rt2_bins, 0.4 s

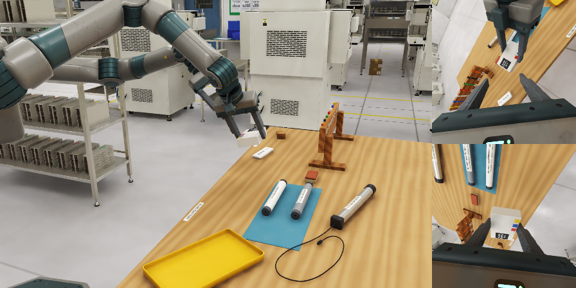R 746 -396 155, 51 13 -85, -59 77 -24, 70. L 761 -278 225, 37 -61 -70, -86 7 -51, 89. Camera 5 -1340 569, 51 79 -34, 84 -55 -2

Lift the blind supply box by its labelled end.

0 134 136 140 114 117 183 137 128 128 128 128 128 128 78
